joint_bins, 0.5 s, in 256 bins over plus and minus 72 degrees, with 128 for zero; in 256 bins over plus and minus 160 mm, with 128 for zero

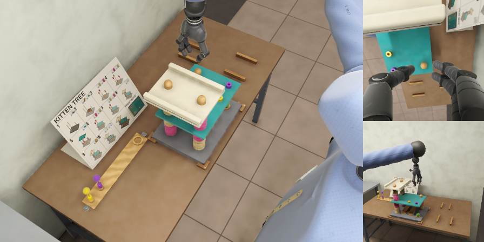R joints 106 48 -113 94 -78 9 136, 812 -395 358, 1 0 -100, 100 -2 1, 41, tips 0 -32 177, 15 32 178, -15 31 178. Torso joints 792. Base. Camera 112 474 1501, 37 -42 -83, -76 -65 -1

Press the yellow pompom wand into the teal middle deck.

143 114 118 135 134 140 141 70 128 128 128 128 128 128 128 128 128 128 128 128 128
